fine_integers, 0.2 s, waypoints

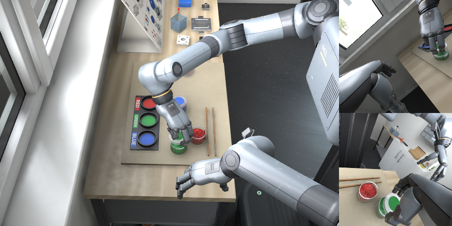R 527 -5 849, -1 2 -100, -60 80 2, 52, tips 16 8 124, 26 76 125, 6 77 124, -13 42 57. L 470 219 911, 1 0 -100, -100 9 -1, 96, tips 17 13 122, 29 -106 123, 6 -107 125, -18 -107 121. Camera 565 736 1818, -1 -65 -76, -100 1 0
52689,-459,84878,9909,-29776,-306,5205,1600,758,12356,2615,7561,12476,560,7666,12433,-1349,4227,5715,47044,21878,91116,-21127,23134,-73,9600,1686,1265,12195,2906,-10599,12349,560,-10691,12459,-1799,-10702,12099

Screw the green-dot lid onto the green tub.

52626,-518,84255,10014,-30082,-196,3704,1790,3372,12048,2514,6436,12312,560,6543,12115,-1328,4150,5780,47044,21892,91121,-21136,23123,-72,9600,1684,1264,12196,2906,-10598,12349,560,-10691,12459,-1799,-10702,12099
